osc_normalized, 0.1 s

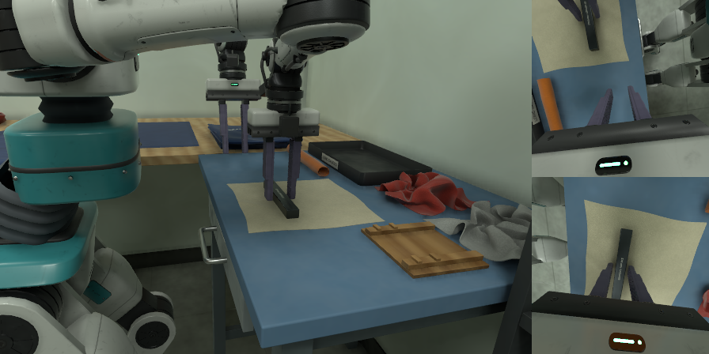R 399 -102 841, 0 0 -100, 100 -6 0, 36. L 356 106 884, -1 -21 -98, -100 6 0, 36. Base. Camera 163 -715 1087, 30 90 -31, 95 -31 3

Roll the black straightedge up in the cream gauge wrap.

[-0.004, -0.004, 0.040, 0.000, 0.000, 0.000, 0.44, -0.004, -0.022, 0.000, 0.000, 0.000, 0.000, 0.43, 0.000, 0.000, 0.000]
